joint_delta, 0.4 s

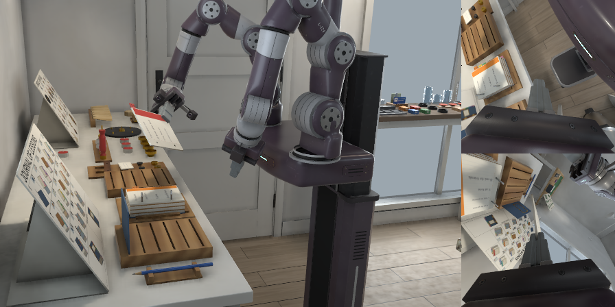R joints 19 11 35 115 -97 -77 63, 399 -78 1116, 28 93 -25, -65 38 66, 3. L joints 8 -9 37 139 65 35 -19, 242 97 1006, 3 -52 -85, -77 54 -35, 0. Torso joints 748. Base. Camera 645 1284 1426, -30 -91 -28, -95 30 3

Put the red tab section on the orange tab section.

R461553607580729418478497 L501499501500501501498501 B500500500
